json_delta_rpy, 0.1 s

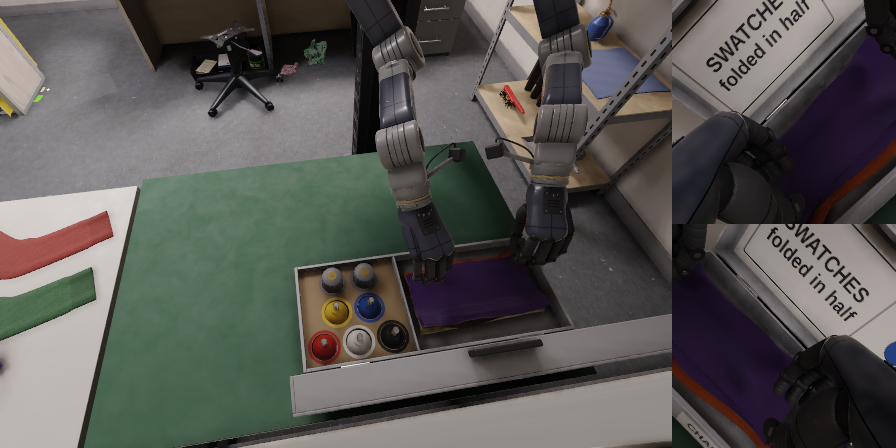R 658 -79 71, 12 4 -99, 95 28 12, 23, tips 15 27 124, 21 66 125, 4 66 125, -12 66 122, -28 68 109. L 652 103 71, 13 -2 -99, -97 20 -13, 23, tips 15 -28 124, 21 -66 125, 4 -66 125, -12 -66 122, -28 -68 109. Base. Camera 902 -284 638, -53 6 -84, 13 99 -1

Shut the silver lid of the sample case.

{"right": {"position": {"x": -5.2, "y": 0.1, "z": 8.1}, "rotation": {"roll": 0.0, "pitch": -1.5, "yaw": 0.0}}, "left": {"position": {"x": -4.1, "y": 0.0, "z": 7.5}, "rotation": {"roll": -0.5, "pitch": -1.2, "yaw": 0.0}}}
